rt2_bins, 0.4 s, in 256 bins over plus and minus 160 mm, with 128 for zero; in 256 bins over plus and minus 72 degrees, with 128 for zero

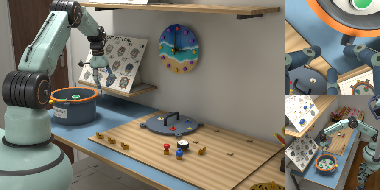R 549 286 194, 3 -8 -100, 91 40 0, 40, tips 0 -28 146, 24 14 146, -24 14 147. Base. Camera -560 -1015 658, 70 65 -29, 68 -74 0

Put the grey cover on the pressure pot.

0 157 72 112 129 128 156 183 128 128 128 128 128 128 128 128 128 128 128 128
